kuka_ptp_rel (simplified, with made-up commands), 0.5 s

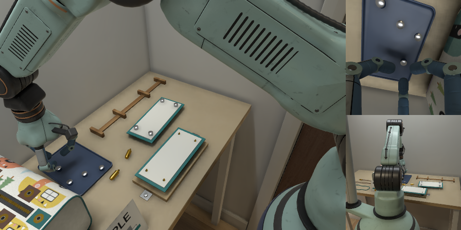R joints -26 47 78 -5 50 -57, 522 261 48, -1 -1 -100, 8 100 -1, 25, tips 0 -23 133, 17 10 133, -16 10 133. Torso joints 279. Base. Camera 12 346 540, 54 -54 -65, -72 -69 -3

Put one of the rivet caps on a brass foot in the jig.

PTP_REL {A1 -0.03, A2 1.45, A3 -0.93, A4 0.02, A5 -0.61, A6 -0.07}
GRIP(19.0)
SET_thumb({thumb_x 0.0, thumb_y 3.3, thumb_z -0.4})
SET_index({index_x -0.4, index_y 0.7, index_z -0.9})
SET_middle({middle_x -0.2, middle_y 0.5, middle_z -0.8})
